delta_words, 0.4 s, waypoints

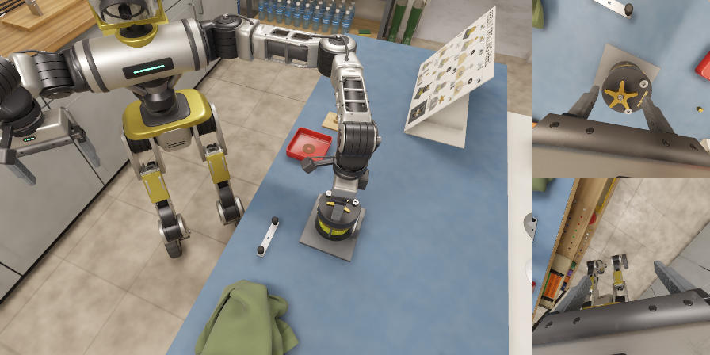R -408 484 397, 0 100 0, -93 0 -36, 110. L 158 646 421, 0 100 0, 24 0 97, 75. Base. Camera 793, -2 79 61, 100 2 0

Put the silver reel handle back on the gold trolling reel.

R right 0 L left 48 up 33 near 7 ccw 17 close 45 B500500500
